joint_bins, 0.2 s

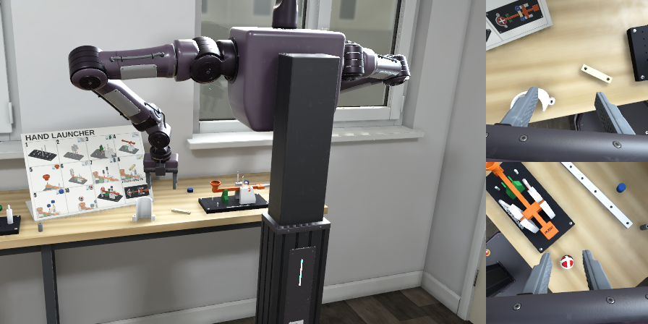R joints 74 68 -104 127 -46 -20 -97, 377 -164 174, 22 30 -93, 81 -59 0, 40. L joints 28 88 -75 129 -27 -32 -87, 328 289 121, 34 -10 -94, -26 -97 1, 74. Torso joints 830. Base. Camera -1234 597 709, 89 -34 -30, -34 -94 5

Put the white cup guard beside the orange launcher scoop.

128 128 128 128 128 128 128 93 122 144 124 122 142 142 126 171 128 128 128 128
